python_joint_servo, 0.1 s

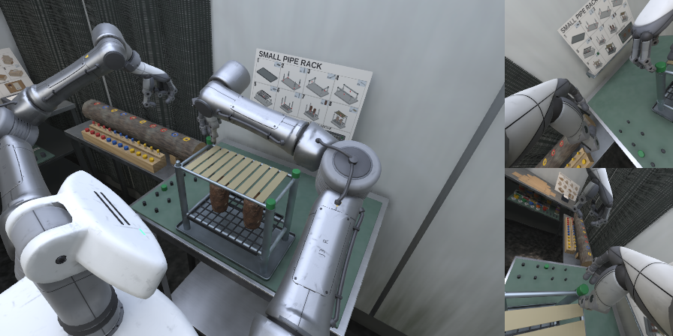R joints 111 25 -67 88 92 -64 34, 581 228 304, 1 3 -100, 51 86 3, 32, tips 14 25 135, 25 74 135, 7 74 135, -11 44 71. L joints 74 92 -37 104 99 -83 20, 594 439 337, 0 0 -100, -96 28 0, 20, tips 16 -25 122, 17 -76 124, 7 -47 80, -11 -43 71. Torso joints 660. Base. Camera -1 -262 745, 69 40 -60, 52 -85 4
right.servo_j([1.940, 0.430, -1.161, 1.540, 1.599, -1.123, 0.595])
right.gripper.move(0.032)
right.move_thumb(0.014, 0.025, 0.135)
right.move_index(0.025, 0.074, 0.135)
right.move_middle(0.007, 0.074, 0.135)
right.move_ring(-0.011, 0.044, 0.071)
left.servo_j([1.299, 1.599, -0.640, 1.817, 1.727, -1.455, 0.349])
left.gripper.move(0.020)
left.move_thumb(0.016, -0.025, 0.122)
left.move_index(0.017, -0.076, 0.124)
left.move_middle(0.007, -0.047, 0.080)
left.move_ring(-0.011, -0.043, 0.071)
torso.move(0.660)
base.move(0.000, 0.000, 0.000)

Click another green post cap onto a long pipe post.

right.servo_j([1.962, 0.443, -1.166, 1.539, 1.625, -1.132, 0.587])
right.gripper.move(0.030)
right.move_thumb(0.015, 0.027, 0.135)
right.move_ring(-0.011, 0.043, 0.071)
left.servo_j([1.297, 1.600, -0.640, 1.819, 1.726, -1.452, 0.350])
torso.move(0.661)
